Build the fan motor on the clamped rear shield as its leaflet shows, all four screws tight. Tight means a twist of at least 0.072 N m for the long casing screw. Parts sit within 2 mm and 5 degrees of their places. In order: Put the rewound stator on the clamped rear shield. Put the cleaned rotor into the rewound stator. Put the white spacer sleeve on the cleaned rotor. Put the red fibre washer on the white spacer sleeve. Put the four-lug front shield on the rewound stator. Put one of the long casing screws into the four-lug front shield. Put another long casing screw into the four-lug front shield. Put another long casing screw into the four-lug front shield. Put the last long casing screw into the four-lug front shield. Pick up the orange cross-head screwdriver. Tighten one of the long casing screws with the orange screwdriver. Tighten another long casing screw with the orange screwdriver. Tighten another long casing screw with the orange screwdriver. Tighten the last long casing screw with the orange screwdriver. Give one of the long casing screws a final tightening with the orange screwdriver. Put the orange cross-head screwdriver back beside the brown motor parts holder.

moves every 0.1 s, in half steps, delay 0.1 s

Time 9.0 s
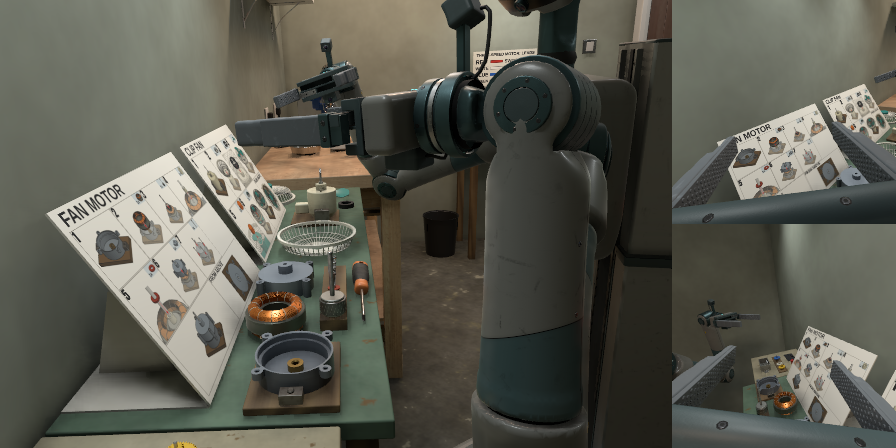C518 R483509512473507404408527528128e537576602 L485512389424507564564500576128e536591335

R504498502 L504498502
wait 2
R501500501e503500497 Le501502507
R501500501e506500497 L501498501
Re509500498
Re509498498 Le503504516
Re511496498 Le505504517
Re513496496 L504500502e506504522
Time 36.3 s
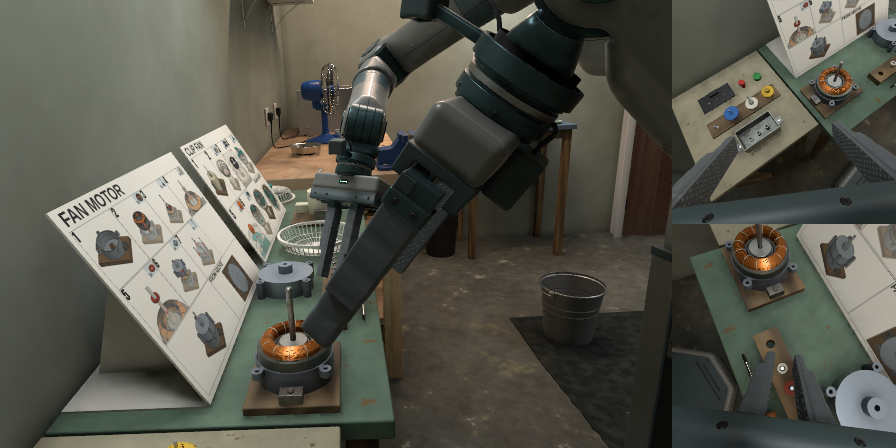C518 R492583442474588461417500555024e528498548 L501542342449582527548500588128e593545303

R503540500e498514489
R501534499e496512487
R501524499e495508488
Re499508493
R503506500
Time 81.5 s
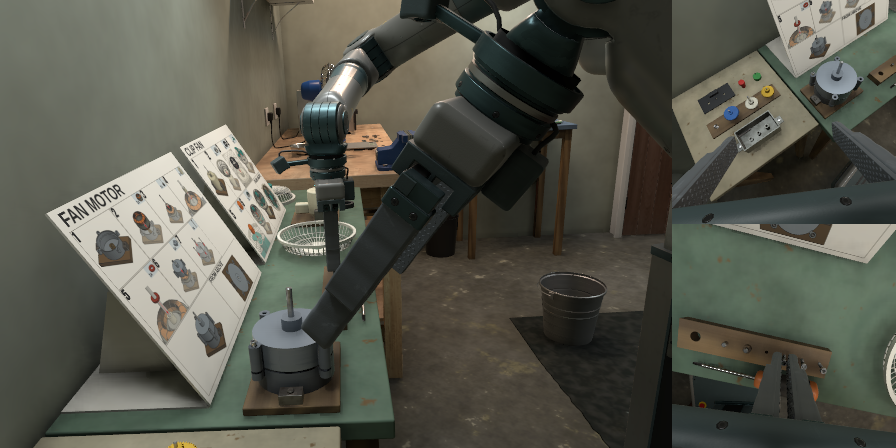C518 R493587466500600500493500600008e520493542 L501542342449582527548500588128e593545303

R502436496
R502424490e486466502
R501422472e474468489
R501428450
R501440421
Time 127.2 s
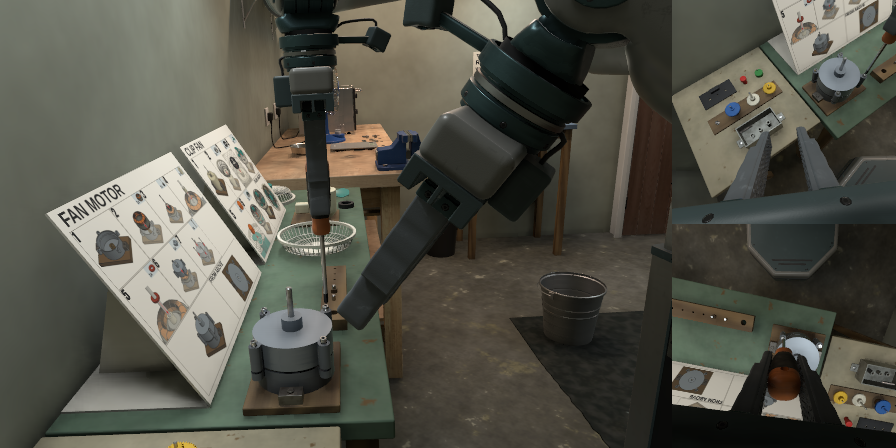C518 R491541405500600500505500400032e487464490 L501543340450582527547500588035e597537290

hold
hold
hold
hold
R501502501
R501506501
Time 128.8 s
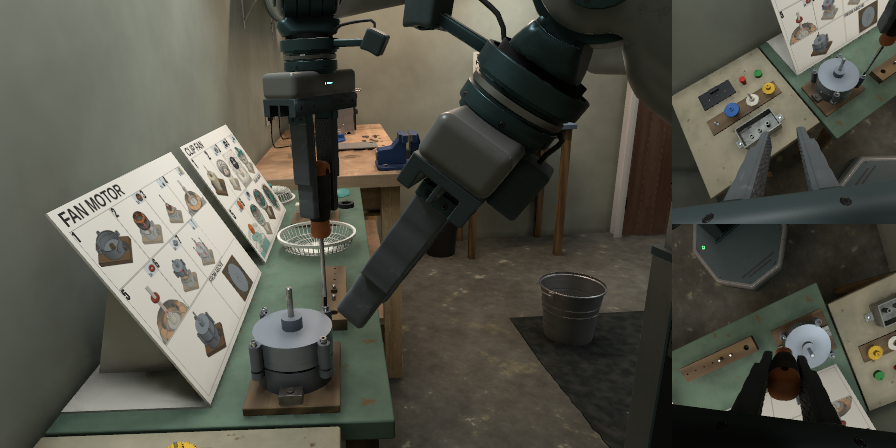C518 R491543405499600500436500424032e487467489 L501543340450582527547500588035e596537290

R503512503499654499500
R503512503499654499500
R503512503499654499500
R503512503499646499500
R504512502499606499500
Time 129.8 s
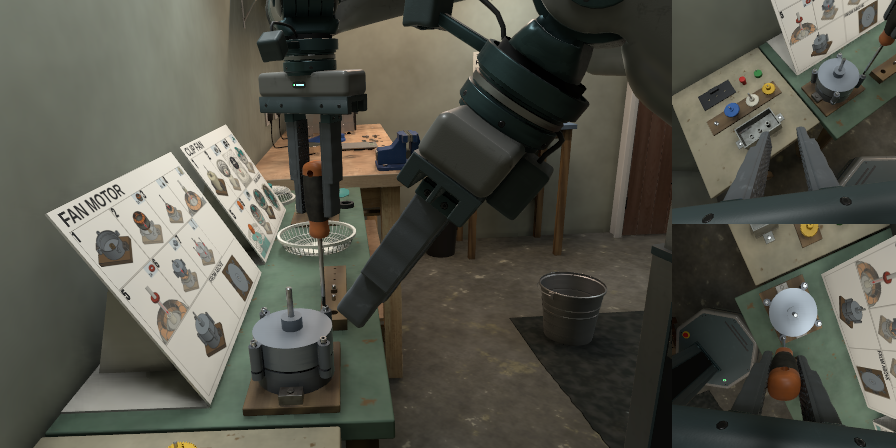C518 R490543406499600501416498554032e488473490 L501543340450582527547500588035e596538290

R503502500497454497500
R501492501497408497500
R501490501497370497500e497474503
R501490501499356499500e496470501
R503492503500354500500
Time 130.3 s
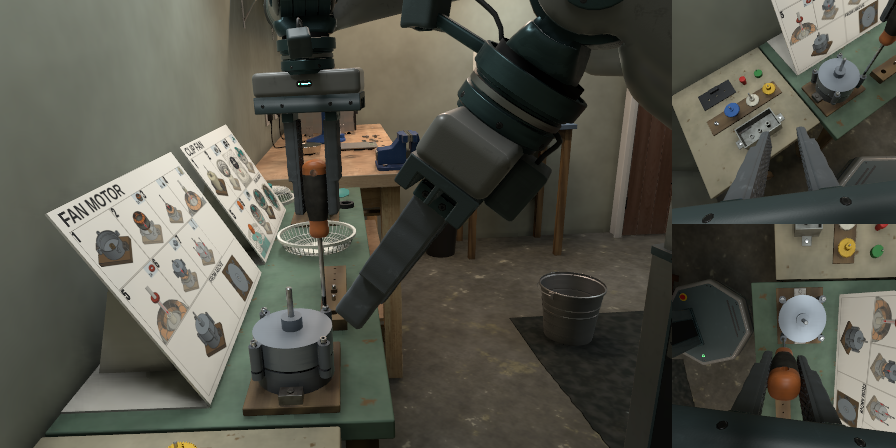C518 R490542405500600500400500508032e488472490 L501543340450582527547500588035e596538290

R503494503500354500500
R504496504500354500500
R503498503500352500500
R503498503500352500500
R503498503500352500500
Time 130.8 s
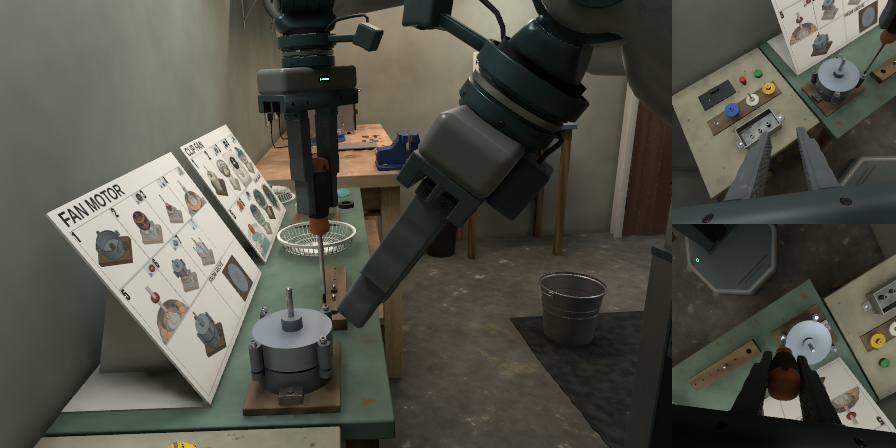C518 R491541405500600500442500418032e487467490 L501543340450582527547500588035e596538290

R501498501500378500500e497480497
R501498501500422500500
hold
hold
hold
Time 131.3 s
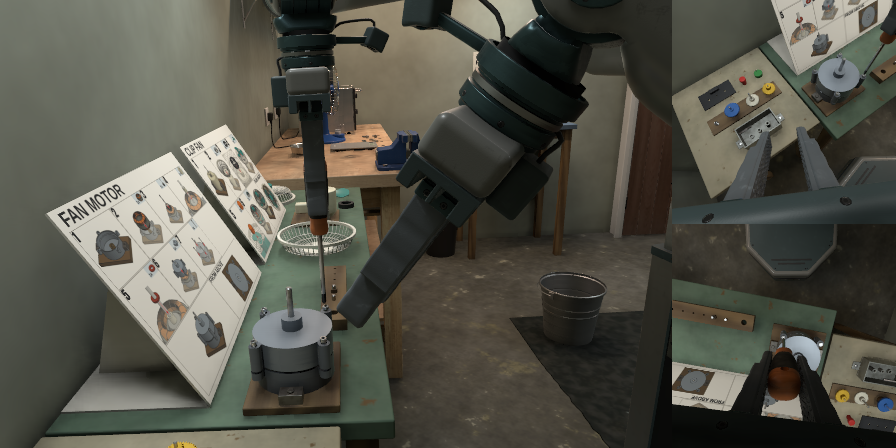C518 R490542406500600500503500400032e487464490 L501543340450582527547500588035e596538290

hold
hold
hold
R501498504500498500500
R503498506
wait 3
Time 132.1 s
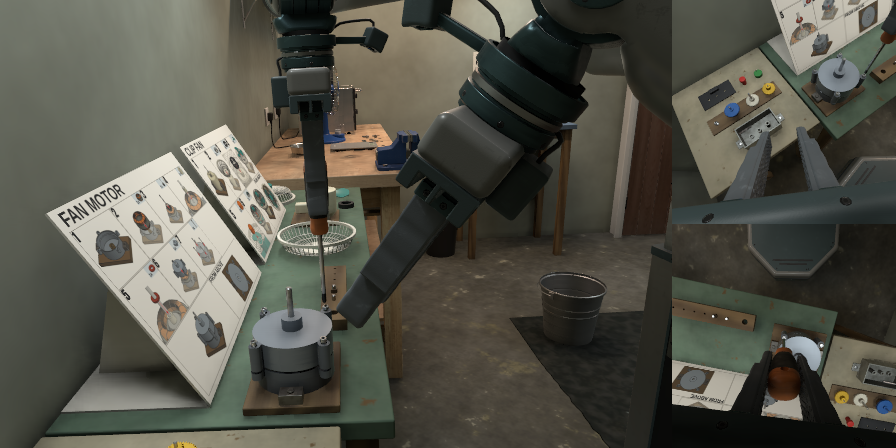C518 R491542406500600500505500400032e487464490 L501543340450582527547500588035e596538290

hold
R503500503
R504504502
R504508502499502501500
R504510502499504501500
R504510502500506500500
R503508503500514500500
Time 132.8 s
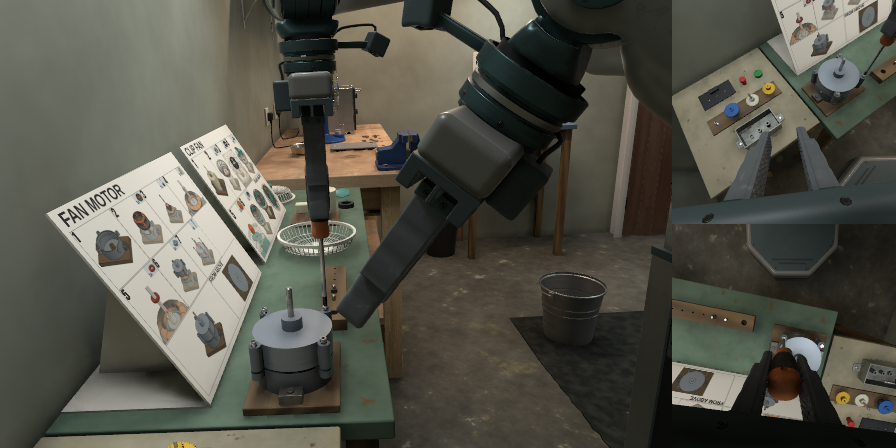C518 R491543406500600500503500400032e487464490 L501543340450582527547500588035e596538290

R503508503500552500500
R503508503500596500500
R501508501500632500500
R501508501500648500500
R501508501499652499500
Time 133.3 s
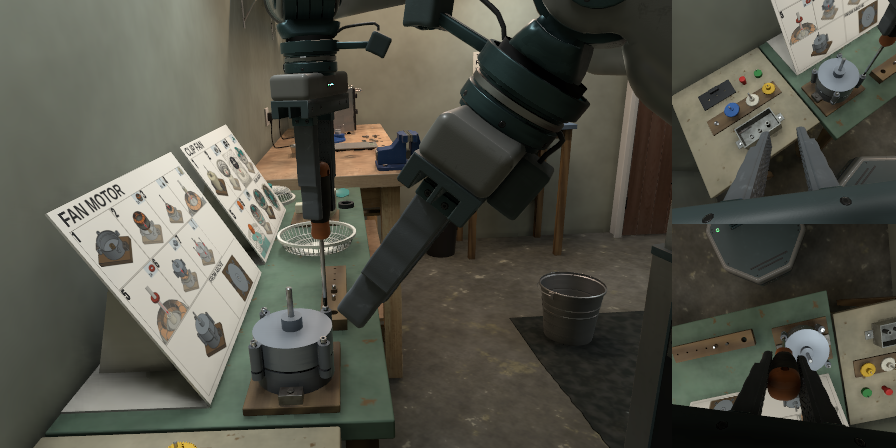C518 R491543406500600500453500412032e487467490 L501543340450582527547500588035e596538290

R503508503500652500500 L501498501
R503508503500652500500
R503508503500654500500
R501508504499654499500e506526503
R501508504497646500500
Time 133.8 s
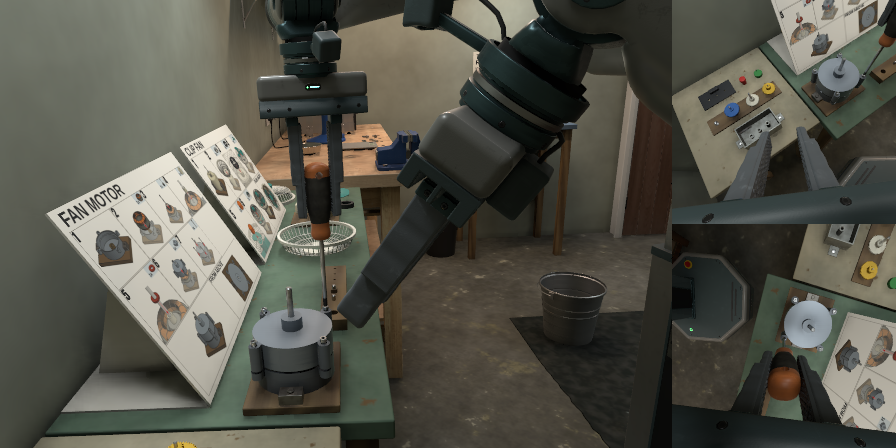C518 R491543406500600501400500499032e488472490 L501543340450582527547500588035e596538290

R503508503499606499500
R503508503500560500500
R501506501500524500500
hold
hold
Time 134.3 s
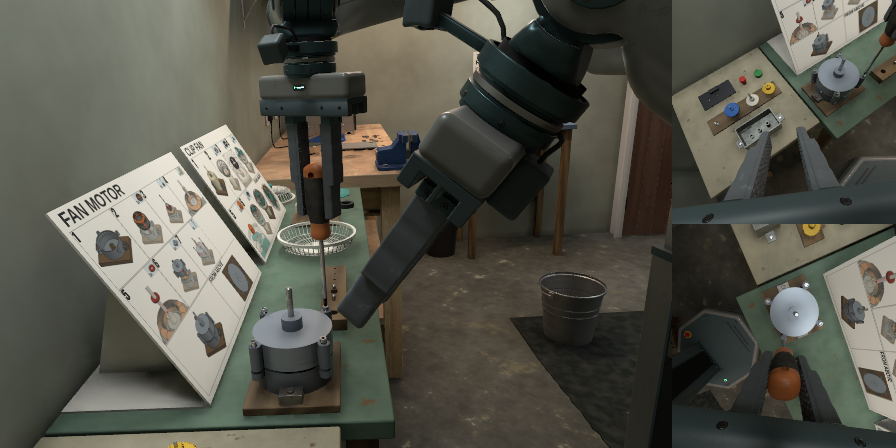C518 R491543406500600500415500553032e488474491 L501543340450582527547500588035e596538290

hold
R503506503500544500500
R503504503500588500500
R503504503500624500500
R503504503500636500500
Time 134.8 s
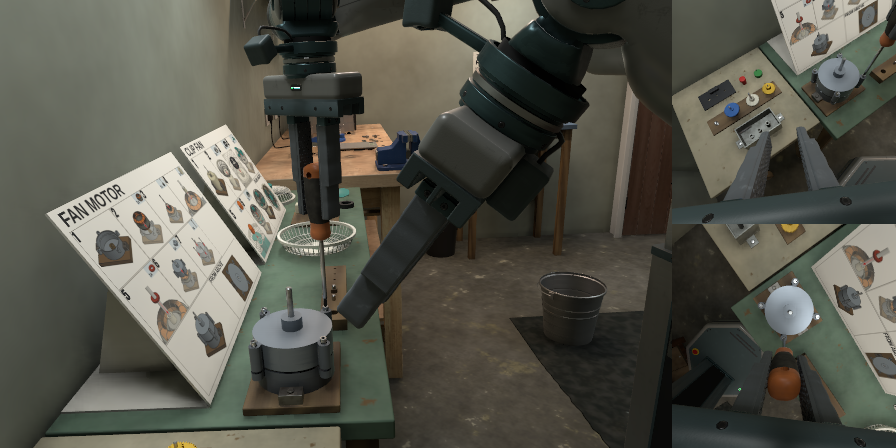C518 R491543406500600500433500574032e489475491 L501543340450582527547500588035e596538290

R503504503499640501500
R503504503499642501500
R503504503500644500500e507528499
R501504501500644500500
R501504501500642500500
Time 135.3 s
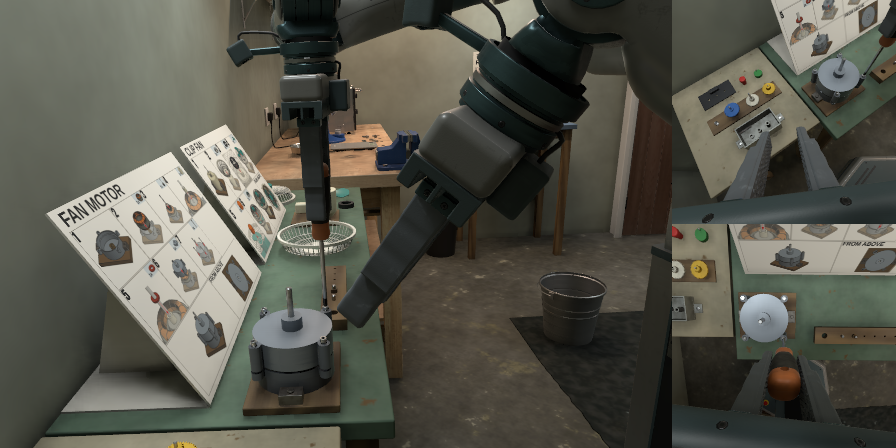C518 R491543406500600500525500597032e490481491 L501543340450582527547500588035e596538290

R503504503500634500500
R503504503500598500500
hold
R503504503500522500500
hold
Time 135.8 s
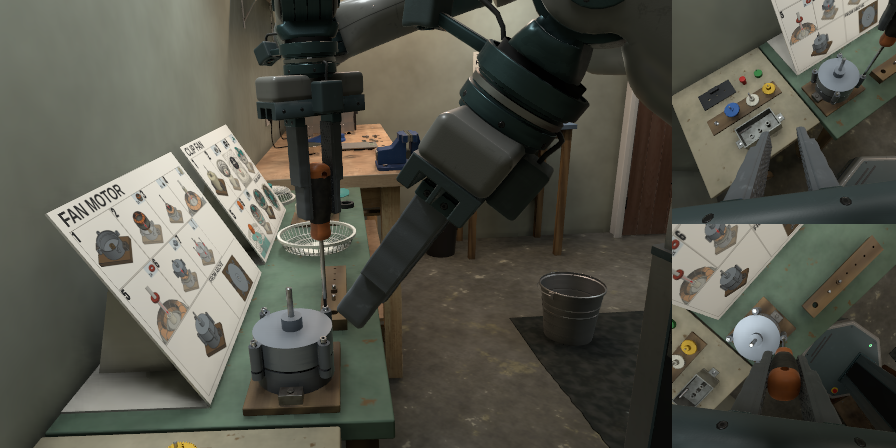C518 R491543406500600500582500557032e491486490 L501543340450582527547500588035e596537290

hold
hold
R503496503500494500500
R503488503500482500500e494480503
R503486503500442500500e487452504
R501488501500400500500e484440503
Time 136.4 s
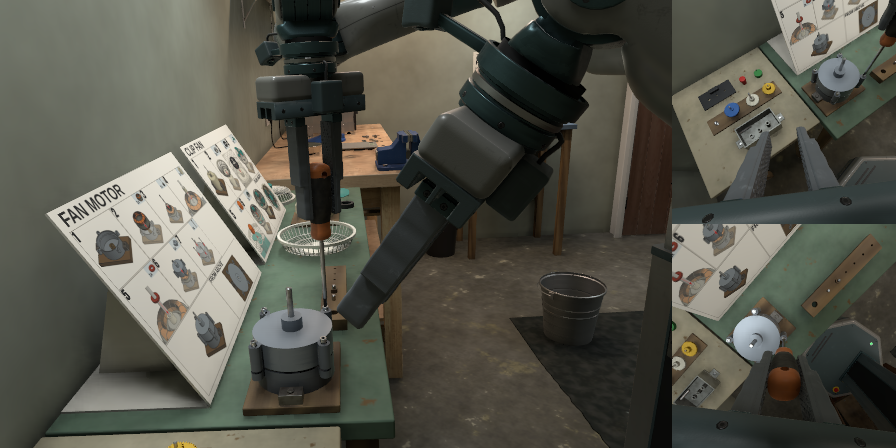C518 R491543406500600500582500558032e491485490 L501543340450582527547500588035e596538290

R501494501500368500500
R501498501500356500500
R501498501499352499500
R501498501499350499500
R501498501500350500500
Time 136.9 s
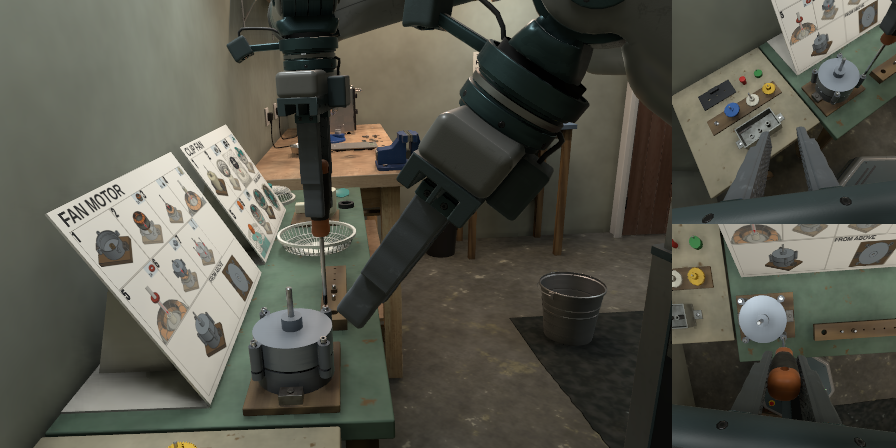C518 R491542406500600500512500599032e489476491 L501543340450582527547500588035e596537290

R501498501499350501500
R503498503499350501500e496474498
R503498503500350500500
R503498503500350500500
R501498501500350500500
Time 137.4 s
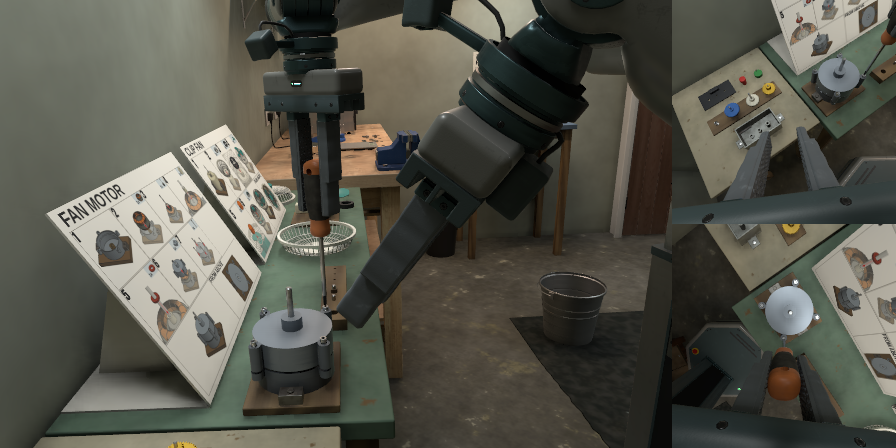C518 R491542406500600500419500559032e488471491 L501543340450582527547500588035e596537290

R501498501500350500500
R501498501500350500500
R504498502500350500500
R503498500500350500500
R503498503500350500500e497480497
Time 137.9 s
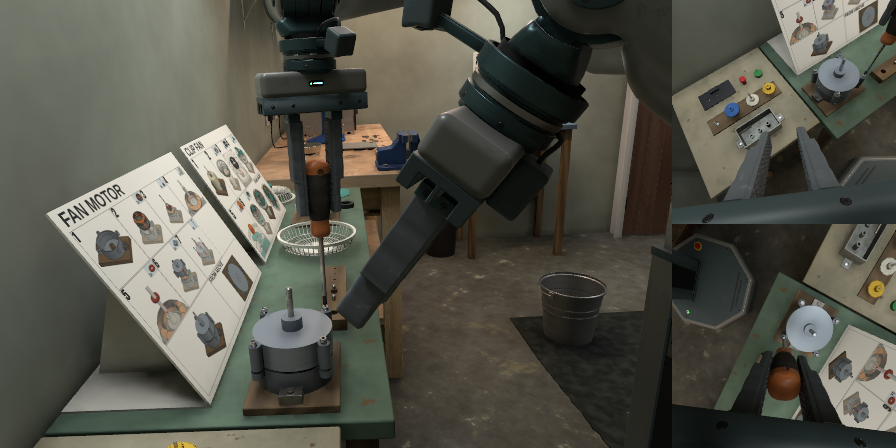C518 R491542406500600500409500459032e487468491 L501543340450582527547500588035e596537290

R503498503500350500500
R501498501500350500500
R503498503500350500500
R503498503500350500500
R503498503500350500500e497478494
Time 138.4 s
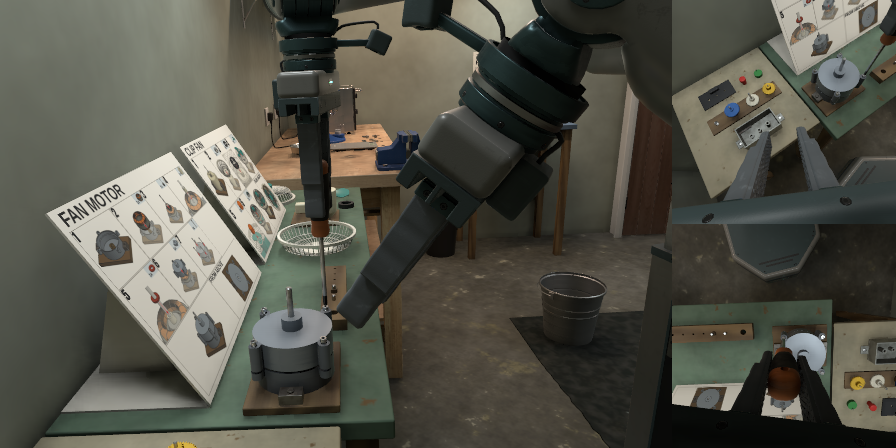C518 R491542406500600500491500400032e487464490 L501543340450582527547500588035e596537290

R503500503501356501500
R501504501501396501500
R503508500500450500500
R501508501500524500500
R503506503500586500500
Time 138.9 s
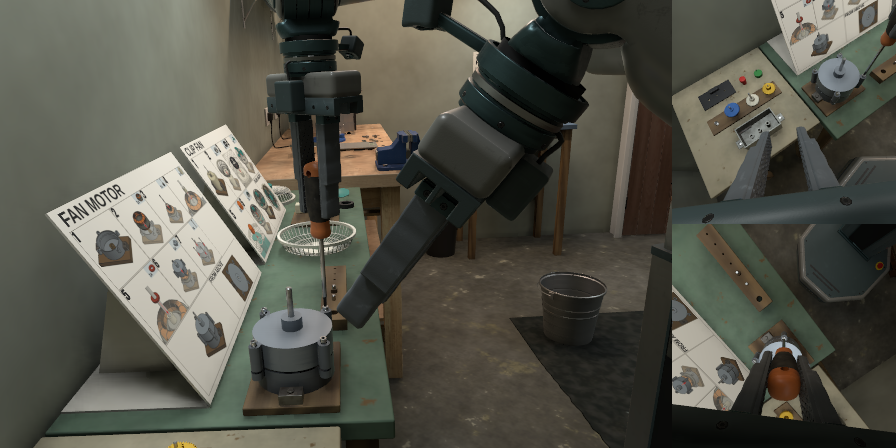C518 R491543406500600500569500427032e487461490 L501543340450582527547500588035e596537290

R503504503500628500500
R501504501500646500500
R501504501500650500500
R501504501500652500500
R503504503500652500500e503522503
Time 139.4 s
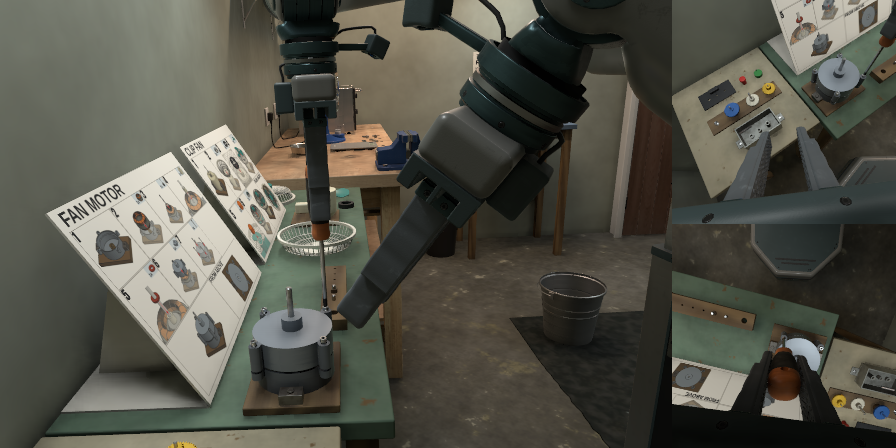C518 R491543406500600500499500400032e487464490 L501543340450582527547500588035e596537290

R501504504500652500500
R501504504499652501500
R501504504500654500500
R503504503500654500500
R501504504500654500500e504524504
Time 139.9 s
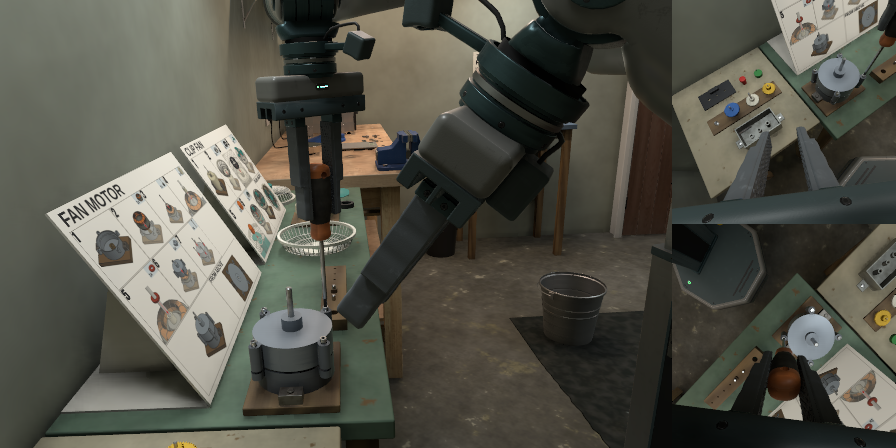C518 R491543406500600500412500452032e487468490 L501543340450582527547500588035e596537290

R503504503500652500500
R503504503500652500500
R503504503500652500500
R503504503500654500500
R503504503500654500500
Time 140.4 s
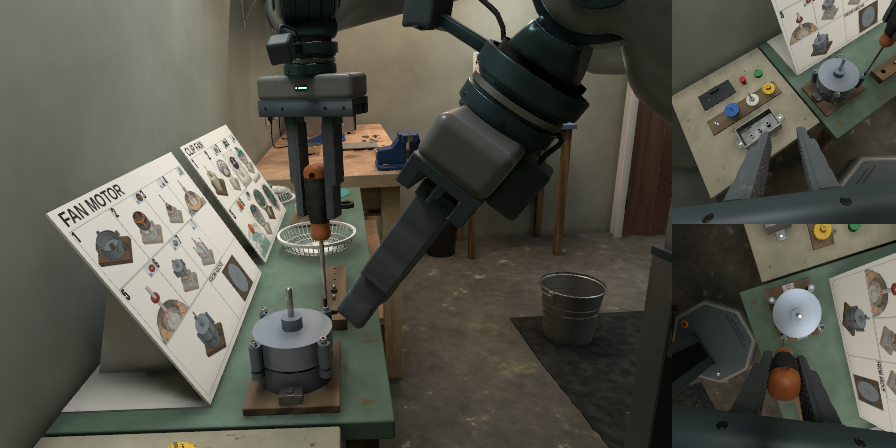C518 R491544406500600500415500553032e488473490 L501543340450582527547500588035e596537290

R501504504499654501500e506526503
R501504504499652501500
R501504504499652501500
R503504503500654500500
R503504503500654500500
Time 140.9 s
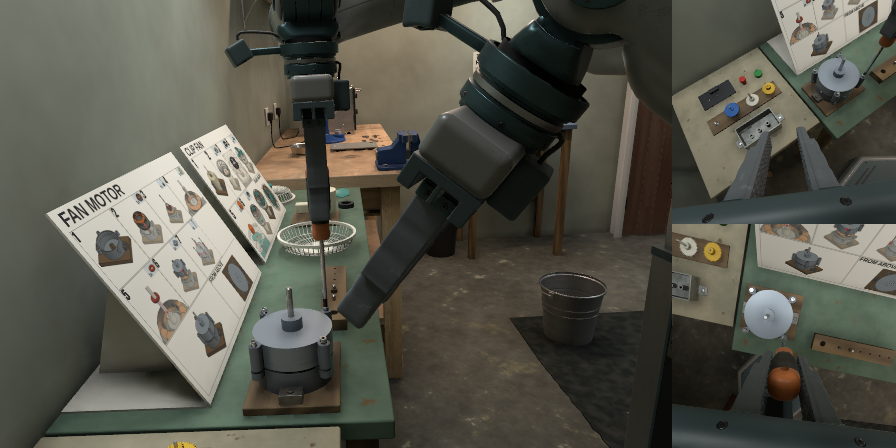C518 R491544406500600500505500600032e489478491 L501543340450582527547500588035e596538290

R503504503500650500500
R503504503500614500500
R503504503500568500500
R501504501500530500500
hold
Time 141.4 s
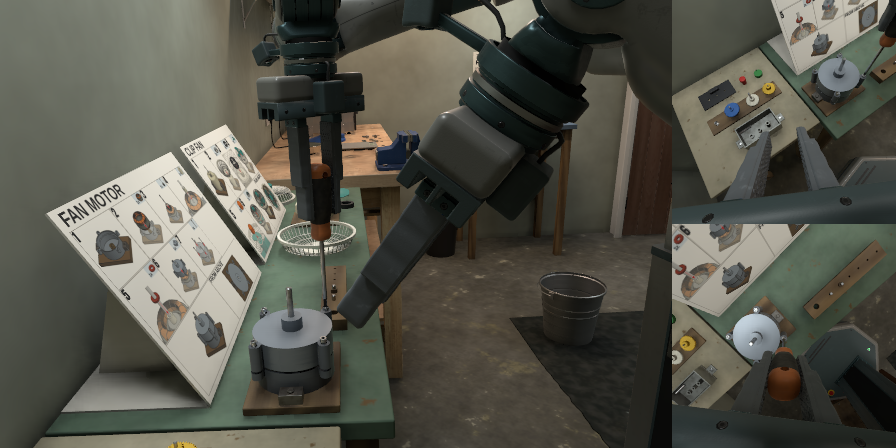C518 R491544406500600500581500559032e491484490 L501543340450582527547500588035e596538290

hold
hold
R503496503500494500500e497488506
R503488503500482500500e496484504
R503488503500444500500
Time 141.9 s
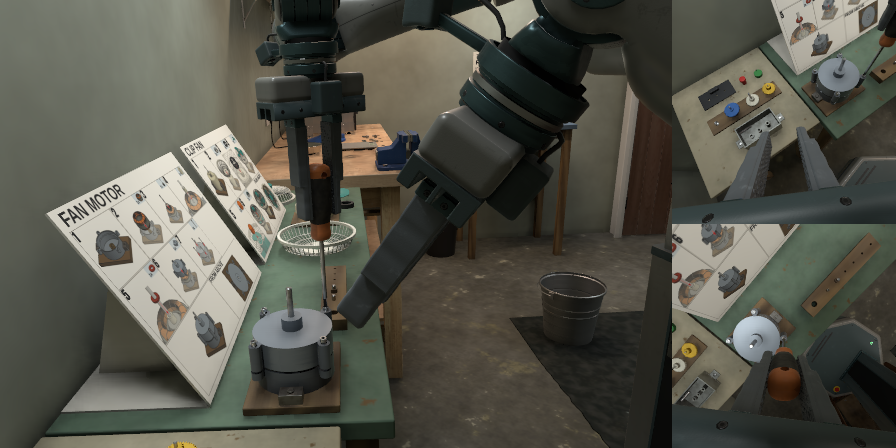C518 R491544406500600500583500556032e491484490 L501543340450582527547500588035e596538290

R503488503500402500500
R501492501500370500500
R501496501500356500500
R501498501499352499500
R501498501499350499500
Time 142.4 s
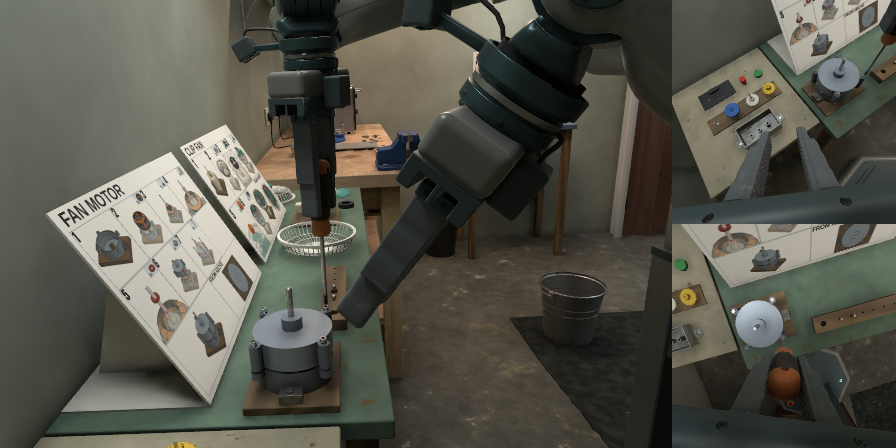C518 R491542406500600501533499594032e489479490 L501543340450582527547500588035e596538290

R501500501499350499500e494472503
R501498501499350501500
R501498501499350501500
R503498503500350500500
R503498503500350500500
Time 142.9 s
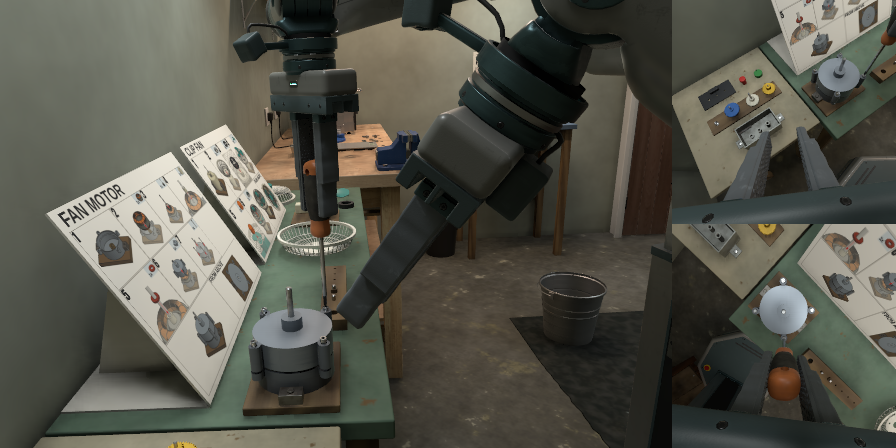C518 R491542406500600500434500575032e488474491 L501543340450582527547500588035e596538290

R501498501500350500500
R501498501500350500500
R501498501500350500500
R501498501500350500500e496474496
R503498503500350500500
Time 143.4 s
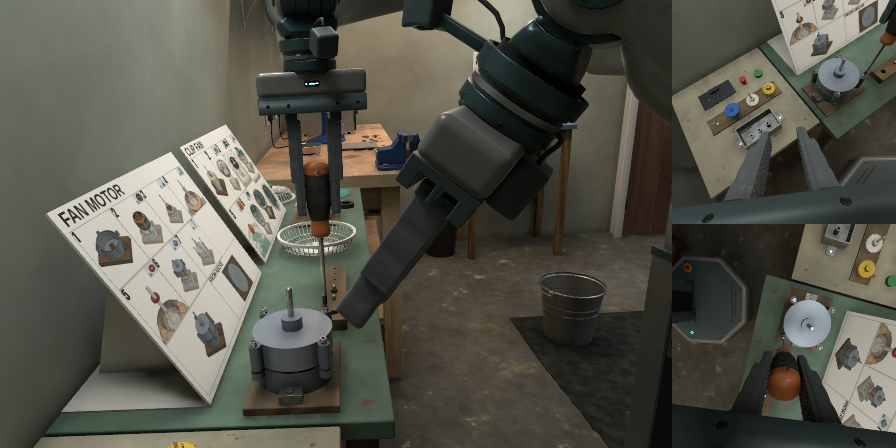C518 R491542406500600500402500480032e488470491 L501543340450582527547500588035e596538290

R504498502500350500500
R504498502500350500500
R504498502500348500500
R503498503500348500500
R501498504500350500500
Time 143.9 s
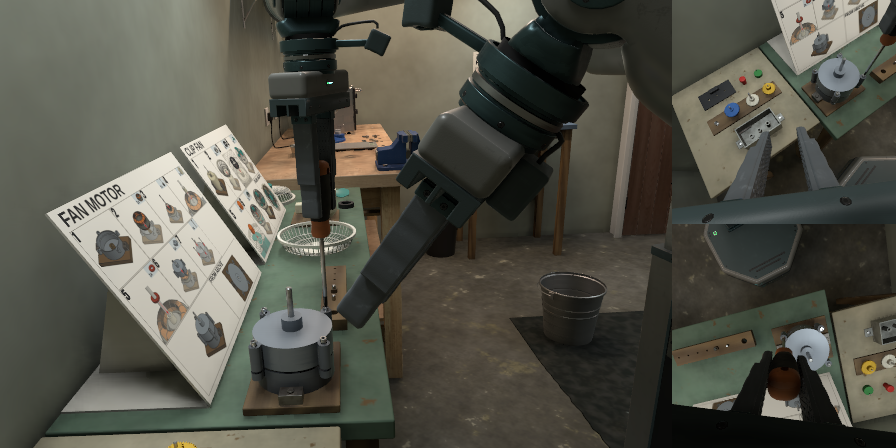C518 R491543406500600500470500405032e487465490 L501543340450582527547500588035e596537290

R501498504500350500500
R501500501500356500500e497480494
R501504501501396501500
R501508501501450501500
R503508500500524500500
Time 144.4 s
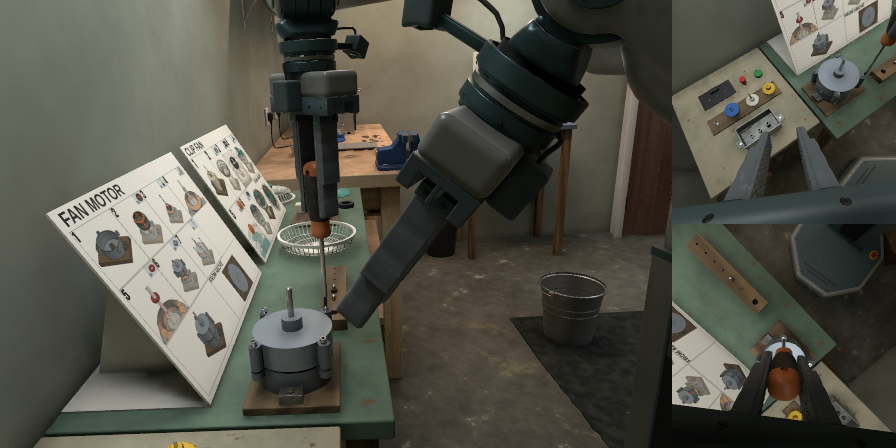C518 R491543406500600500564500423032e487462490 L501543340450582527547500588035e596537290

R503506503500586500500
R503504503500626500500
R503504503500644500500
R501504501500650500500
R501504501500652500500
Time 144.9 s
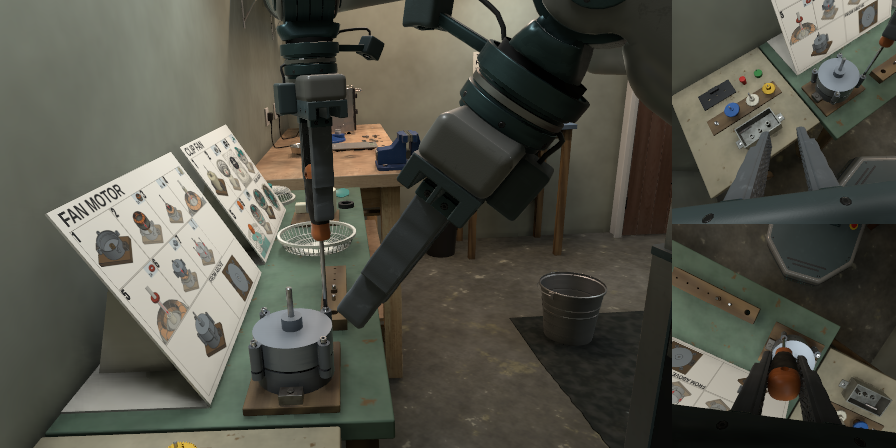C518 R491544406500600500520500402032e487464490 L501543340450582527547500588035e596537290

R501504501500654500500
R503504503499654501500
R501504504499652501500e504524504
R501504504499652501500
R501504504499652499500
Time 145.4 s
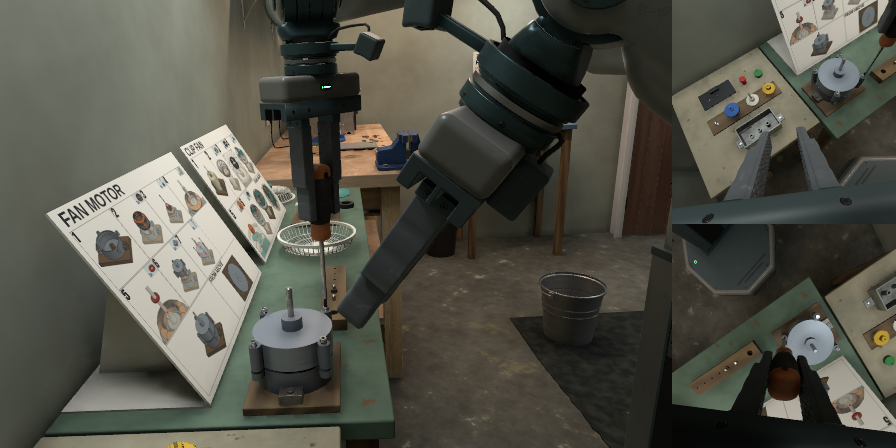C518 R491544406499600501424500435032e487469490 L501543340450582527547500588035e596537290

R500504503500654500500
R503504503500654500500e504524502
R503504503500652500500
R503504503499652501500
R503504503499652501500
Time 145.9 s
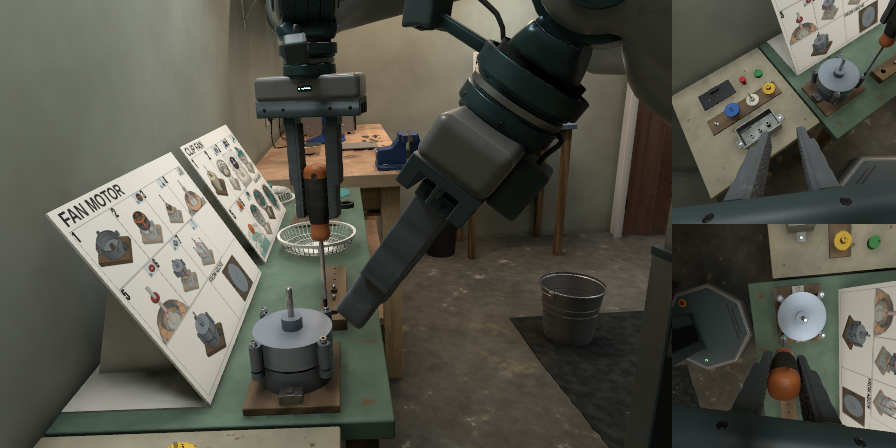C518 R491544406500600500406500535032e488473490 L501543340450582527547500588035e596537290

R503504503499654501500
R501504504500654500500
R503504503500652500500
R503504503500652500500e507528502
R503504503500652500500
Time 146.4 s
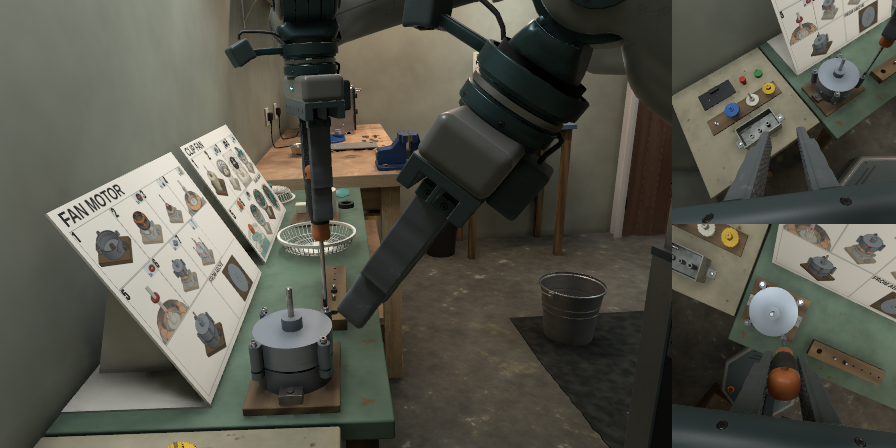C518 R491544406500600500484500599032e490479491 L501543340450582527547500588035e596537290

R503504503500652500500
R503504503500650500500
R503504503500616500500
hold
hold
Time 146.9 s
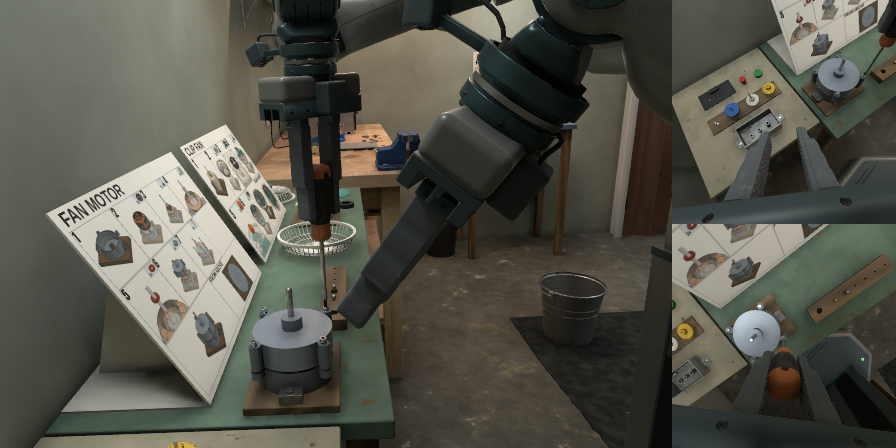C518 R491544406500600500576500565032e491485490 L501543340450582527547500588035e596537290

R503504503500510500500
hold
R503504503500502500500
hold
R503500503500498500500
R503492503500492500500
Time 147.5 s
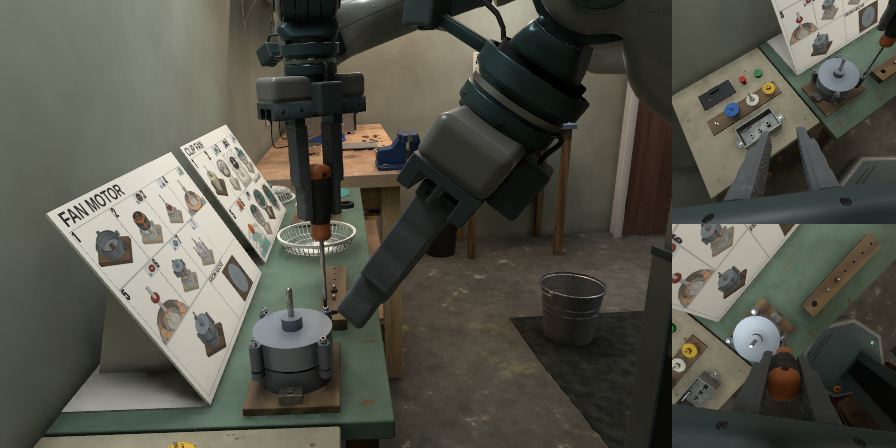C518 R491544406500600500583500555032e491486490 L501543340450582527547500588035e596537290

R501488501500472500500e490466501
R501488501500430500500e486448502
R501490501500390500500e484440503
R503494503500364500500
R501496504500354500500
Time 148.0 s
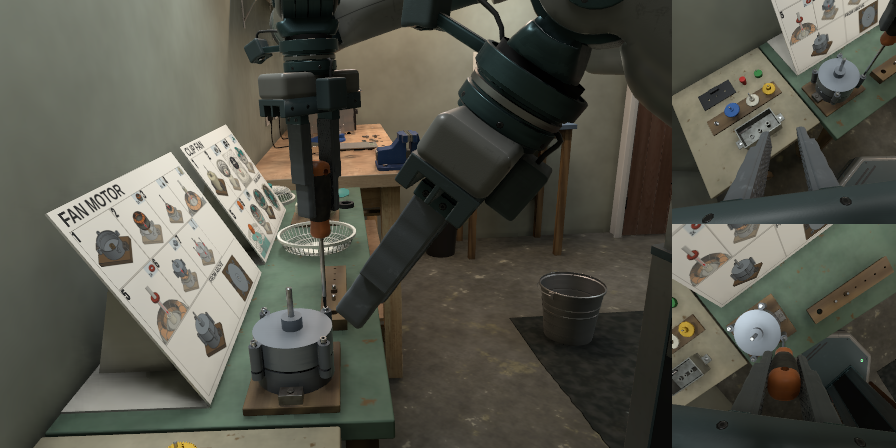C518 R491543406500600500563500578032e490479491 L501543340450582527547500588035e596537290

R503498503500352500500
R501498501500350500500
R501498501500350500500
R501498501500350500500
R501498501499350499500
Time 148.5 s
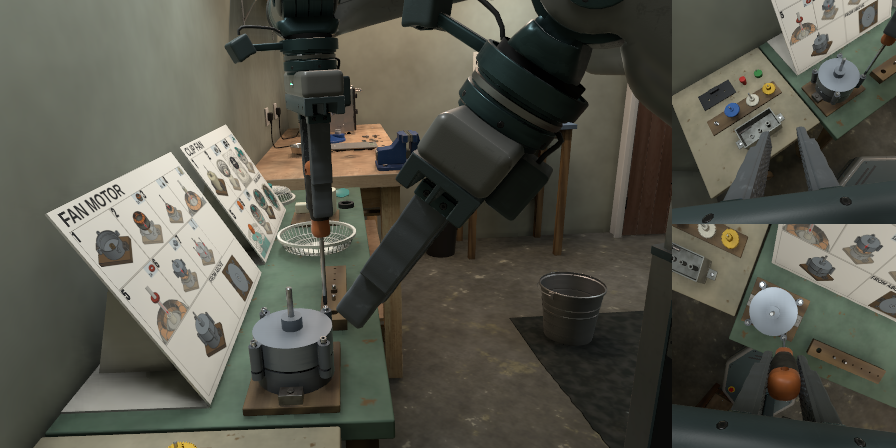C518 R491542406500600500464500593032e488474491 L501543340450582527547500588035e596537290

R501498501499350499500e496474498
R503500503500350500500
R501498501500350500500
R504498502500350500500
R503498500500350500500
